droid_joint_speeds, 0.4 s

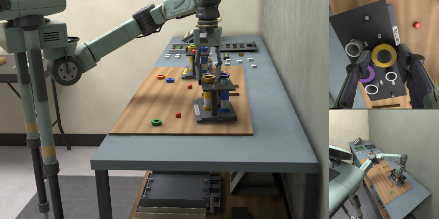R joints 2 113 79 81 68 104 45, 595 -393 153, 0 0 -100, -73 68 0, 49. Torso joints 572. Base. Camera -180 -1604 502, 43 85 -31, 89 -46 -5

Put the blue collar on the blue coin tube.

[-0.05, 0.06, -0.07, -0.04, -0.05, 0.08, 0.05, 0.55, 0.000, 0.000, 0.000, 0.000]
